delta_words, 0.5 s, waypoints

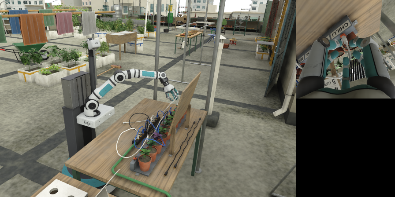R 276 842 1928, 51 82 -26, 75 -57 -34, 43, tips 0 -27 147, 26 -8 147, 16 23 147, -19 27 148, -27 -9 147. Base. Camera 983, 1 40 92, 100 -3 0

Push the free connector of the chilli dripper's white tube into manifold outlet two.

R left 32 up 50 away 16 tipaway 0 close 4t500500500i499500500m499499500r502496499l500500500 B500500500
